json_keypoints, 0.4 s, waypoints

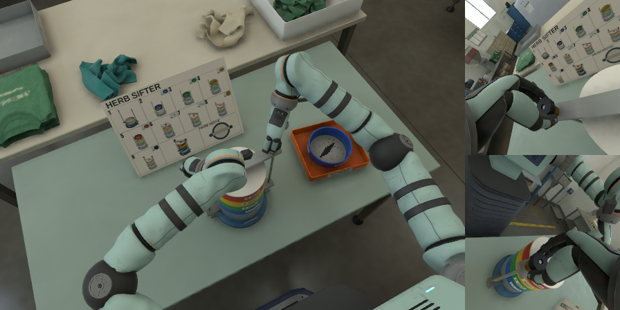R 538 -108 314, 0 0 -100, -59 81 0, 29, tips 13 19 105, 18 60 106, 3 60 105. L 536 107 313, 0 0 -100, -86 -51 0, 28, tips 13 -19 104, 18 -60 105, 3 -60 105. Base. Camera 194 154 1062, 43 -18 -89, -43 -90 -3
{"right": {"points": [538.1, -108.5, 433.9, 552.0, -128.2, 313.8, 523.4, -88.7, 313.9], "thumb": [12.5, 18.8, 104.6], "index": [17.7, 60.4, 105.6], "middle": [3.0, 59.9, 105.3]}, "left": {"points": [536.5, 106.6, 432.9, 515.6, 94.5, 312.9, 556.8, 119.0, 312.9], "thumb": [13.3, -19.2, 104.3], "index": [17.7, -59.8, 105.0], "middle": [3.2, -59.6, 104.9]}, "base": [0.0, 0.0, 0.000]}

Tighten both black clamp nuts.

{"right": {"points": [536.9, -109.0, 433.8, 536.8, -125.1, 313.9, 537.6, -93.8, 313.7], "thumb": [15.6, 45.2, 95.2], "index": [17.1, 40.5, 99.3], "middle": [4.2, 51.1, 101.9]}, "left": {"points": [537.1, 106.2, 432.9, 520.8, 108.6, 313.1, 551.7, 105.1, 312.8], "thumb": [15.3, -46.0, 96.0], "index": [17.2, -43.2, 100.7], "middle": [3.9, -51.4, 102.6]}, "base": [0.2, -0.1, 0.000]}
